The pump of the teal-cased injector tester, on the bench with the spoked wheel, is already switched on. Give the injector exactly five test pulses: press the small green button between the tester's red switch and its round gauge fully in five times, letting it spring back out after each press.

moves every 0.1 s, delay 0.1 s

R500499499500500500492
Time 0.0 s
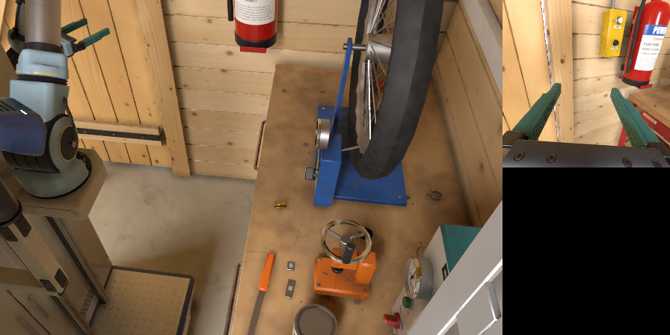C548 R382662533553506585584505447080e393581471

R503500499
R508500497498502500484
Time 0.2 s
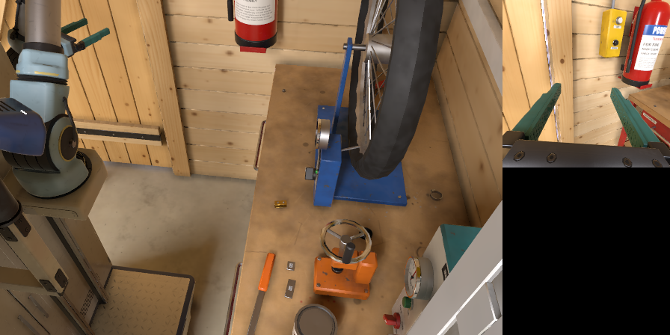C548 R382662533553506585584505447080e393580471

R517500495496504501500
R526500492495506502476
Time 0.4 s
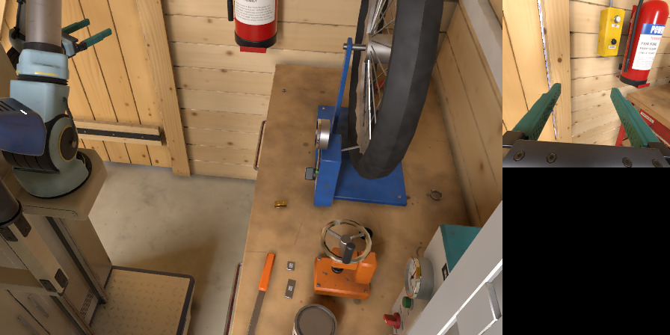C548 R384662532555508583583504445080e394580470

R538501487493508502500
R546501483490510503480
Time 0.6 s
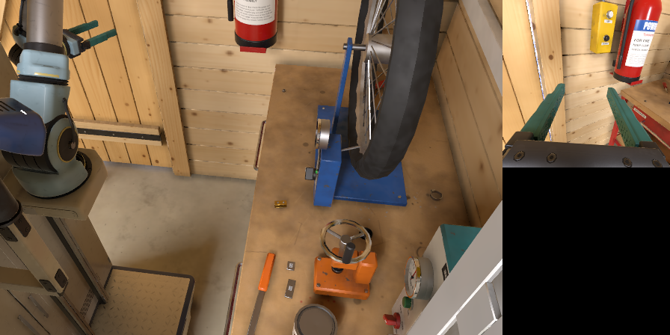C548 R391663530559513580580503441063e396578468

R551501480489512504500
R552502477489513505490
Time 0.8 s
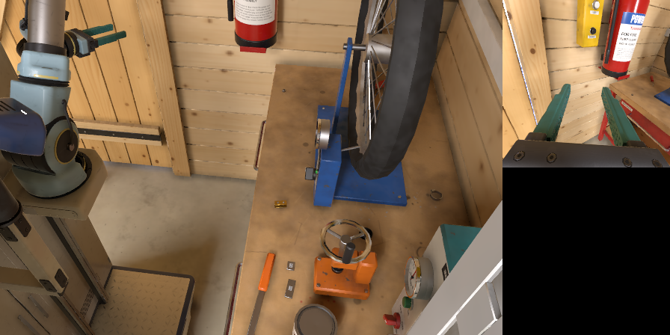C548 R402663526564520574575500434048e401574463

R552502475489513505500
R551501473490513506492
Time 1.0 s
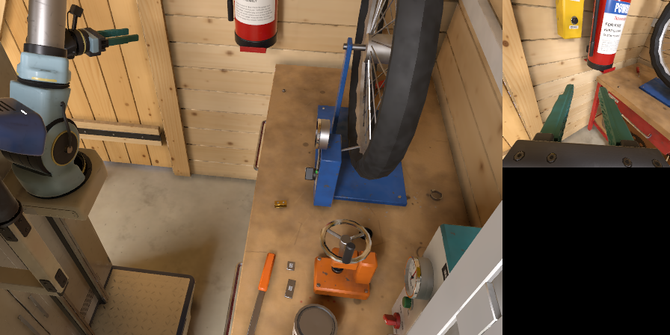C548 R413664521570528565569497427040e405569456

R550501472491513507500
R549501470491512507492
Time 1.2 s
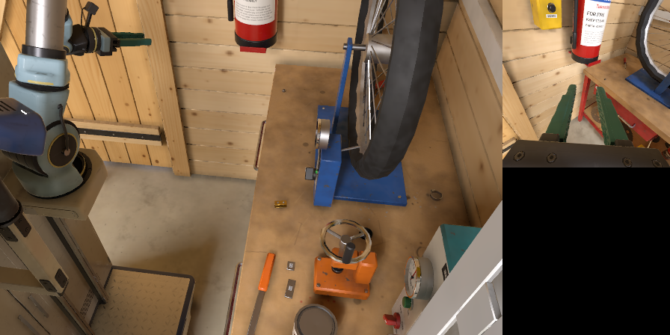C548 R424664516575536556562495421032e409565449

R548501469491512507500
R547501467492512507492
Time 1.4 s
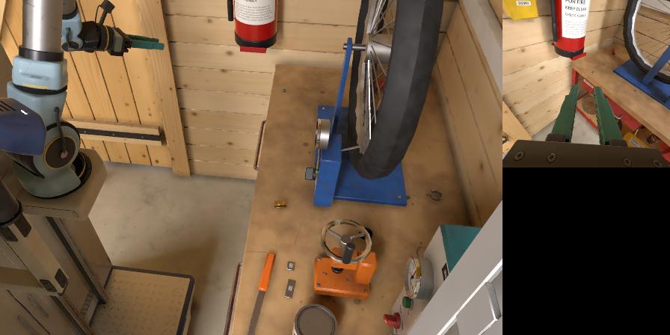C548 R435664509577543547555492417024e410561441

R545502466493511507500
R544502464493510507493
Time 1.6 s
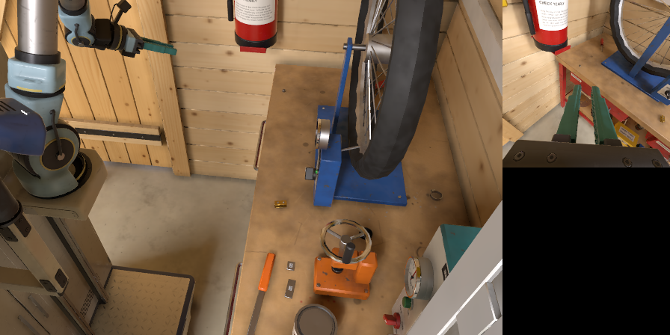C548 R445665502578550537548490413016e411558434

R543501463494510508500
R541501462495509508492
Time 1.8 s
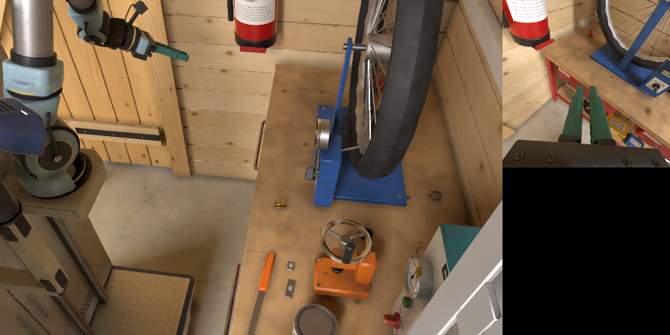C548 R455666494578556529542488410008e411556427

R539502460495509508500
R538502459495509507500
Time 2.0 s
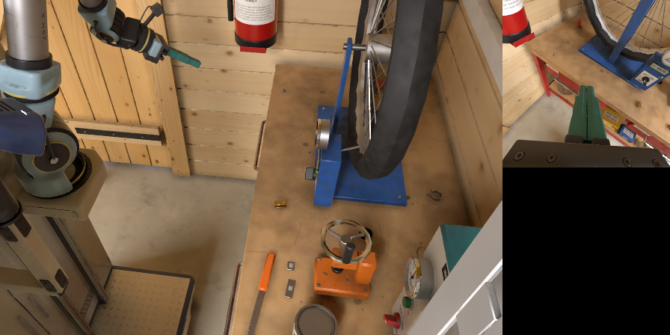C548 R463666485576562521536487408000e410554421

R537502459496508507500
R535502457497507507500
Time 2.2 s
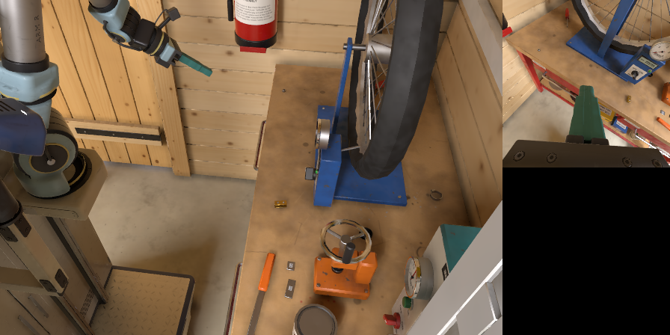C548 R472667476574566514531486406000e409553417

R533502455498507507500
R531503455499507506500
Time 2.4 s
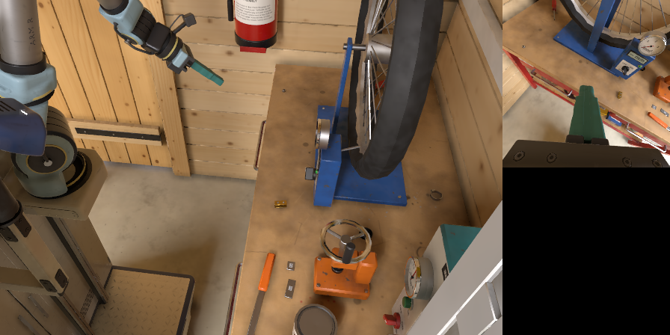C548 R479667467570570509527486405000e408552413

R530503454499506506500
R529503452499506505500
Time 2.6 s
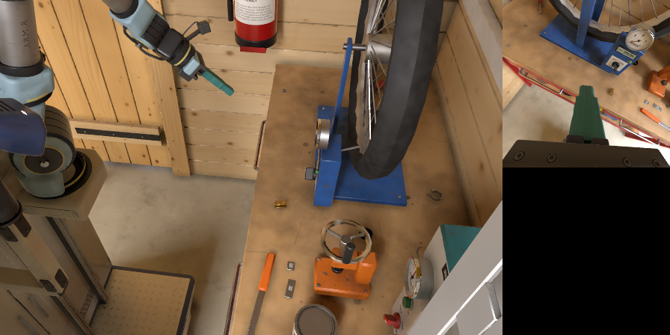C548 R486668457567574505523486404000e407551410

R527503451499506505500
R525504451499505505500
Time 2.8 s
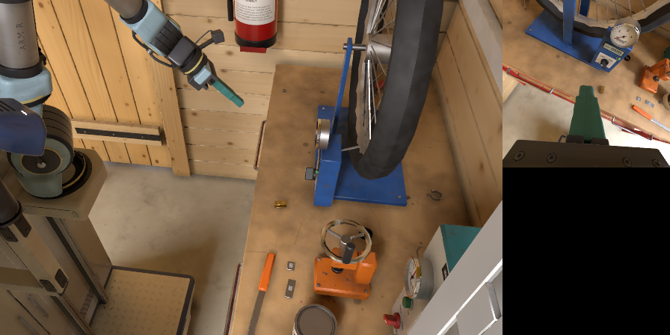C548 R492669446564576502519486403000e408551408

R523504451500505504500
R522504450501505504500
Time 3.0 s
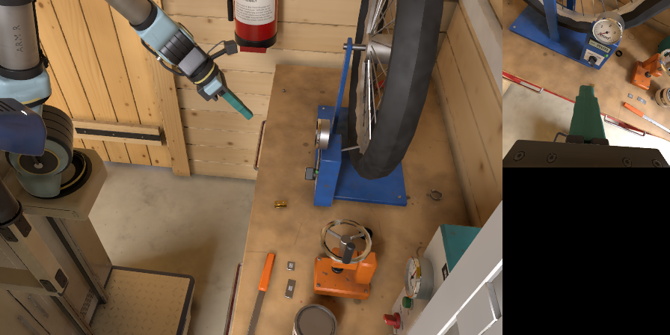C548 R498670436561579499516487402000e409551406

R521504449501505503500
R519505448500505503500
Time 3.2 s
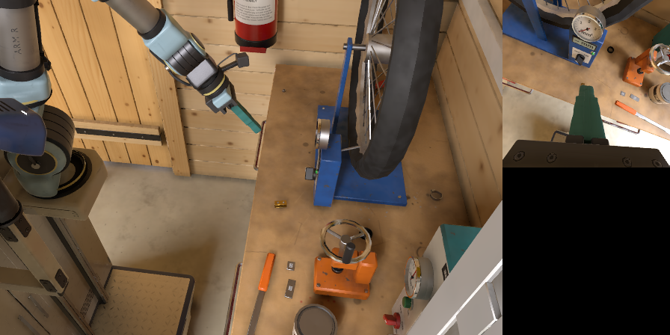C548 R502671425559581498513488402000e410551404

R517506448500504502500
R517505448501504502500
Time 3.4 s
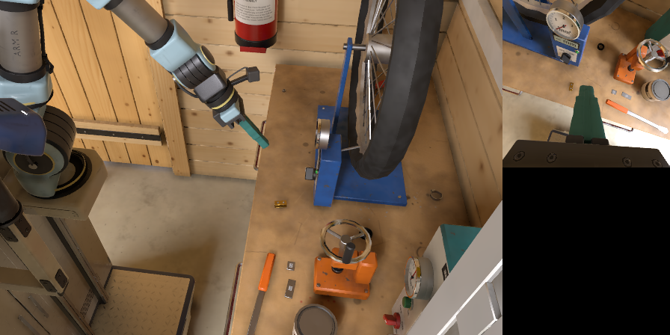C548 R506672413557582496509488401000e413552402

R516506448501504501500
R515507448501504501500
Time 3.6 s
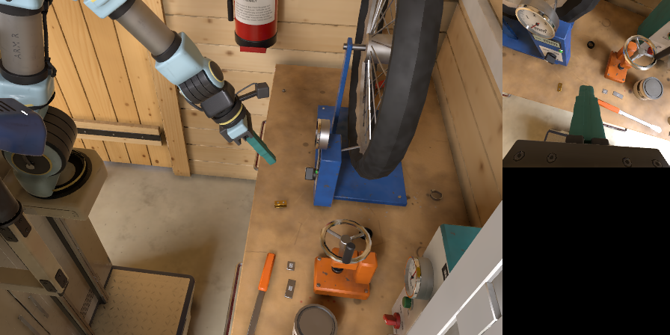C548 R510674402556583495507490401000e415552399

R514508449501503501500
R514507451501503500500e519506495
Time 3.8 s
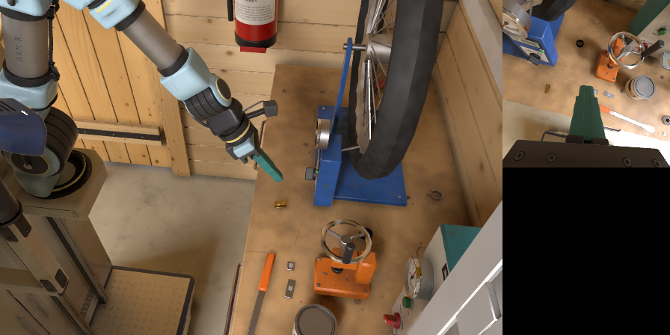C548 R513676391555583494504490401000e419553397

R515507451501503499500e522508497
R516508451501502498500
